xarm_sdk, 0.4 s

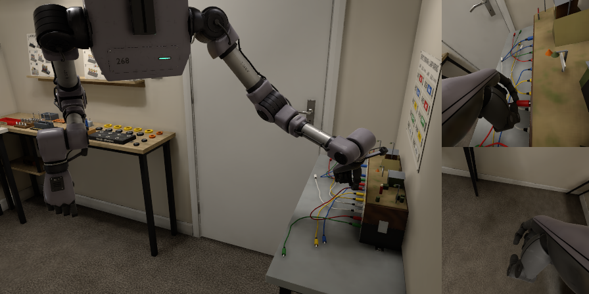R 88 -279 137, -48 -4 -87, 87 1 -49, 10, tips 15 29 108, 22 64 110, 5 43 74, -11 40 66, -27 38 59. L 324 633 98, 21 8 -98, 94 -28 18, 0, tips 13 -40 108, 21 -54 110, 5 -45 64, -12 -42 57, -28 -40 52. Base. Camera 1051 -176 646, -86 36 -35, 40 92 -3
right.set_servo_cartesian([88.3, -279.3, 137.0, -150.9, 1.5, 91.6])
right.set_gripper_position(89)
right.move_thumb(15.4, 28.9, 108.4)
right.move_index(22.5, 64.5, 109.6)
right.move_middle(5.0, 43.5, 74.3)
right.move_ring(-11.3, 39.8, 66.2)
right.move_little(-27.1, 37.7, 59.1)
left.set_servo_cartesian([324.0, 632.8, 97.6, 169.8, -7.7, 75.0])
left.set_gripper_position(0)
left.move_thumb(13.4, -39.7, 107.8)
left.move_index(21.4, -53.7, 110.5)
left.move_middle(5.0, -45.1, 63.8)
left.move_ring(-11.7, -42.3, 56.7)
left.move_little(-27.7, -40.1, 51.7)
base.move(0.0, 0.0, 0.0)

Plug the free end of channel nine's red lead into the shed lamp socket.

right.set_servo_cartesian([89.4, -278.7, 137.0, -151.0, 1.5, 91.6])
right.set_gripper_position(94)
right.move_thumb(15.0, 28.8, 108.5)
right.move_index(22.4, 64.7, 109.6)
right.move_middle(5.0, 43.4, 73.8)
right.move_ring(-11.3, 39.8, 66.3)
right.move_little(-26.7, 37.8, 59.2)
left.set_servo_cartesian([328.2, 635.6, 97.5, 169.6, -7.9, 74.9])
left.set_gripper_position(4)
left.move_thumb(16.4, -47.8, 103.6)
left.move_index(20.4, -42.7, 103.5)
left.move_middle(5.0, -45.0, 62.8)
left.move_ring(-11.7, -43.3, 55.7)
left.move_little(-27.5, -39.9, 51.2)
base.move(0.0, 0.3, 0.0)
